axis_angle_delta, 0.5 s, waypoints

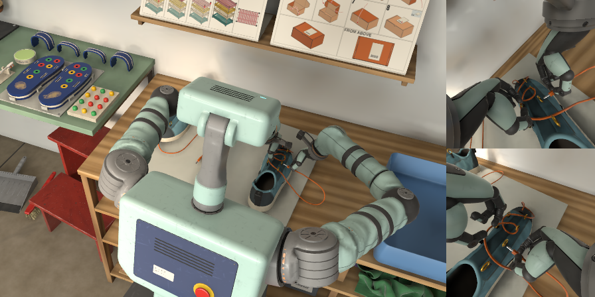R 554 -69 86, -50 42 -76, 86 15 -49, 0, tips 15 31 91, 16 45 92, 6 38 52. L 557 -6 114, -11 -9 -99, -99 -6 12, 5, tips 15 -26 91, 15 -52 91, 6 -36 62. Base. Camera -447 -247 1123, 66 28 -70, 43 -90 5

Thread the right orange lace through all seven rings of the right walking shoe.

right position: 0.1 0.4 0.0; rotation: -0.02 -0.84 -0.55 0.3; gripper: 0.0; thumb: 0.3 1.6 -1.0; index: 0.4 -1.6 -1.2; middle: 0.0 0.0 0.0
left position: 0.0 0.0 0.0; rotation: -0.49 -0.87 0.03 0.3; gripper: 0.5; thumb: -0.1 0.0 0.0; index: 0.0 0.0 0.1; middle: 0.0 0.0 0.0
base: 0.0 0.0 0.0
